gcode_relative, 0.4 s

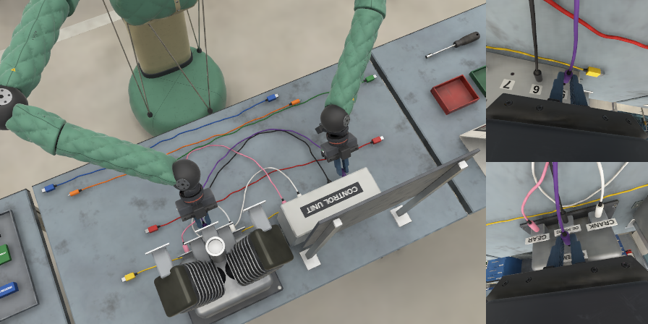R 971 -168 1003, 58 0 -82, 0 100 0, 14. L 962 323 936, 57 1 -82, -1 100 0, 13. Base. Camera 1294 -197 2401, -31 15 -94, 41 91 1

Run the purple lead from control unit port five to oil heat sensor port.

T1 G91 G1 X12.3 Y0.4 Z-1.2 A-0.2 B0.5 C0.0 S0.0
T2 G91 G1 X13.5 Y-0.2 Z-0.1 A0.0 B0.0 C0.0 S0.4
